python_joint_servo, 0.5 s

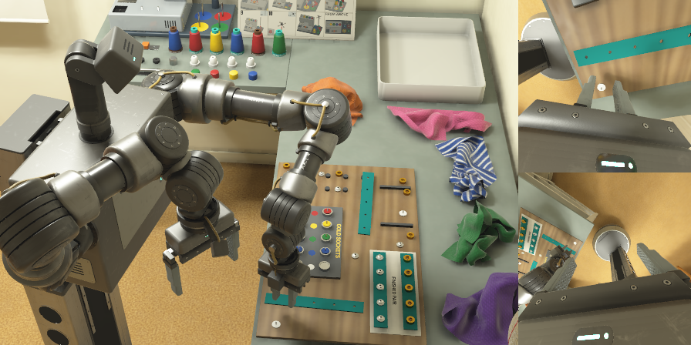R joints 153 31 -111 122 -72 52 -151, 372 -212 456, 0 0 -100, -50 -86 0, 110. L joints 94 8 -114 112 -67 -5 90, 418 72 68, 0 0 -100, 98 -22 0, 32. Torso joints 749. Base. Camera 790 -994 1452, -28 70 -66, 94 35 -3
right.servo_j([2.674, 0.542, -1.946, 2.137, -1.264, 0.902, -2.627])
right.gripper.move(0.110)
left.servo_j([1.641, 0.133, -1.992, 1.959, -1.166, -0.084, 1.574])
left.gripper.move(0.032)
torso.move(0.749)
base.move(0.000, 0.000, 0.000)

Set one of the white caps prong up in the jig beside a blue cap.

right.servo_j([2.675, 0.543, -1.946, 2.136, -1.264, 0.903, -2.629])
left.servo_j([1.589, 0.037, -1.965, 1.883, -1.190, -0.100, 1.806])
